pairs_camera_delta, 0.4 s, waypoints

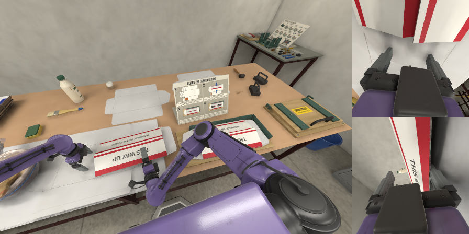R -169 214 653, -40 -55 73, 7 78 62, 94. L -516 253 681, 1 65 76, 25 73 -63, 93. Base. Head -17 50. Camera 1545, 0 -64 -76

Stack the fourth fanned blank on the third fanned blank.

R: position x=-30 y=+5 z=-4 rotation rx=-0.4 ry=-0.7 rz=+0.0 grip=-38 | L: position x=-10 y=-26 z=-31 rotation rx=+0.5 ry=-0.4 rz=+0.0 grip=+1 | base forward=+0 left=+0 turn_left=+0.0
